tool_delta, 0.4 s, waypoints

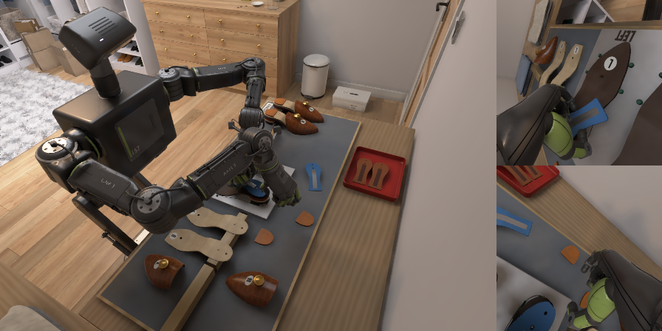R 55 677 565, -22 97 12, 86 25 -45, 37, tips 15 11 113, 15 83 114, 6 44 74, -10 40 66, -21 39 59. L -40 721 669, 33 93 -16, 71 -13 69, 22, tips 16 -21 106, 17 -72 107, 6 -43 69, -10 -41 61, -21 -40 56. Base. Camera 775, -3 69 72, 100 5 0

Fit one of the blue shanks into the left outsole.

R499500500500500500499t500501500m500500500r500500500l500500500 L502496501501500492485t500497499i501505499m500500500r500500500l500500500 B500500500
